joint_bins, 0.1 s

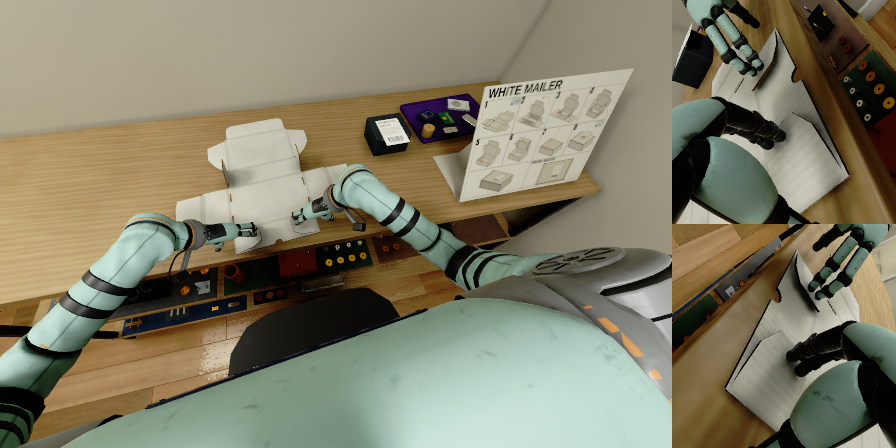R joints 19 23 -29 113 69 -89 -13, 390 -66 869, 22 -2 -97, 17 98 2, 81, tips 13 -11 103, 16 91 103, 2 88 105. L joints 20 47 -34 117 78 -69 -18, 389 147 871, 22 2 -98, -20 98 -2, 81, tips 13 11 103, 17 -86 105, 4 -90 105. Torso joints 306. Base. Head -17 58. Camera 85 -22 1416, 45 -15 -88, -30 -95 2

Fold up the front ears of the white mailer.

129 131 129 133 133 124 133 255 128 128 128 129 128 129 128 128 128 129 132 130 132 132 126 131 237 128 124 129 124 127 127 128 133 127 128 128 128 128 128 128
